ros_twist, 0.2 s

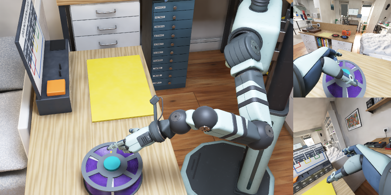R 492 -183 289, 52 81 -27, 86 -47 21, 81, tips 13 -10 103, 18 89 104, 3 90 105, -11 90 102. L 367 613 182, 73 -28 -62, -36 -93 0, 60, tips 12 11 103, 13 -85 105, 5 -37 62, -8 -34 55. Base. Camera 74 1264 974, 23 -72 -66, -95 -32 1

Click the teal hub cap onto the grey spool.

right_twist: {linear: {x: 0.000, y: 0.000, z: 0.000}, angular: {x: 0.00, y: 0.00, z: 0.00}}
right_gripper: {position: 0.081}
right_thumb: {thumb_x: 0.000, thumb_y: 0.000, thumb_z: 0.000}
right_index: {index_x: 0.000, index_y: 0.000, index_z: 0.000}
right_middle: {middle_x: 0.000, middle_y: 0.000, middle_z: 0.000}
right_ring: {ring_x: 0.000, ring_y: 0.000, ring_z: 0.000}
left_twist: {linear: {x: -0.030, y: -0.039, z: 0.055}, angular: {x: 0.00, y: 0.00, z: 0.00}}
left_gripper: {position: 0.059}
left_thumb: {thumb_x: 0.000, thumb_y: 0.000, thumb_z: 0.000}
left_index: {index_x: 0.000, index_y: 0.000, index_z: 0.000}
left_middle: {middle_x: 0.000, middle_y: 0.000, middle_z: 0.000}
left_ring: {ring_x: 0.000, ring_y: 0.000, ring_z: 0.000}
cmd_vel: {linear: {x: 0.000, y: 0.000}, angular: {z: 0.00}}
